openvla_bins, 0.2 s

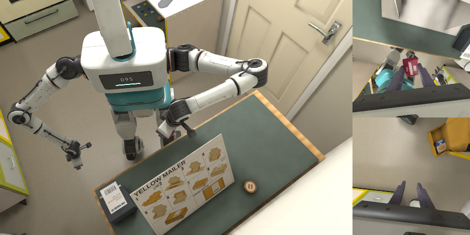R -604 286 1480, -25 51 83, 45 82 -37, 40. L -47 57 1044, -23 30 92, -57 72 -38, 46. Base. Camera 1961, -3 -49 -87

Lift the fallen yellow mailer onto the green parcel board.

128 128 128 128 128 128 80 129 128 128 128 128 128 86 117 127 140
